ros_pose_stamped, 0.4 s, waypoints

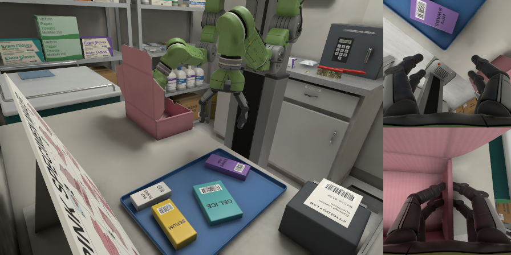R 550 -88 925, 58 -17 -80, 0 -98 21, 4, tips 19 -8 145, 18 12 145, -18 7 145, -18 -13 143. L 490 297 991, 3 0 -100, 65 -76 2, 94, tips 18 55 146, 18 -55 147, -18 -55 147, -18 55 147. Base. Camera 968 709 1279, -59 -67 -46, -77 64 5
right_pose: {position: {x: 0.5499, y: -0.0884, z: 0.9252}, orientation: {x: 0.948, y: 0.031, z: 0.300, w: 0.100}}
right_gripper: {position: 0.0039}
right_thumb: {thumb_x: 0.0188, thumb_y: -0.0079, thumb_z: 0.1445}
right_index: {index_x: 0.0184, index_y: 0.0120, index_z: 0.1453}
right_middle: {middle_x: -0.0184, middle_y: 0.0073, middle_z: 0.1446}
right_ring: {ring_x: -0.0184, ring_y: -0.0130, ring_z: 0.1426}
left_pose: {position: {x: 0.4899, y: 0.2969, z: 0.9905}, orientation: {x: 0.939, y: 0.344, z: 0.015, w: 0.006}}
left_gripper: {position: 0.0936}
left_thumb: {thumb_x: 0.0184, thumb_y: 0.0550, thumb_z: 0.1465}
left_index: {index_x: 0.0184, index_y: -0.0547, index_z: 0.1466}
left_middle: {middle_x: -0.0184, middle_y: -0.0546, middle_z: 0.1468}
left_ring: {ring_x: -0.0184, ring_y: 0.0547, ring_z: 0.1468}
base: {forward: 0.0000, left: 0.0000, turn_left: 0.000}

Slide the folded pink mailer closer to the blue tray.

right_pose: {position: {x: 0.5614, y: -0.0947, z: 0.9213}, orientation: {x: 0.948, y: 0.033, z: 0.299, w: 0.101}}
right_gripper: {position: 0.0000}
right_thumb: {thumb_x: 0.0181, thumb_y: 0.0038, thumb_z: 0.1391}
right_index: {index_x: 0.0184, index_y: -0.0102, index_z: 0.1349}
right_middle: {middle_x: -0.0184, middle_y: -0.0114, middle_z: 0.1352}
right_ring: {ring_x: -0.0184, ring_y: -0.0025, ring_z: 0.1386}
left_pose: {position: {x: 0.5093, y: 0.3692, z: 0.9787}, orientation: {x: 0.847, y: 0.531, z: -0.001, w: 0.000}}
left_gripper: {position: 0.0941}
left_thumb: {thumb_x: 0.0184, thumb_y: 0.0551, thumb_z: 0.1464}
left_index: {index_x: 0.0184, index_y: -0.0549, index_z: 0.1465}
left_middle: {middle_x: -0.0184, middle_y: -0.0548, middle_z: 0.1467}
left_ring: {ring_x: -0.0184, ring_y: 0.0550, ring_z: 0.1469}
base: {forward: 0.0000, left: -0.0001, turn_left: 0.000}
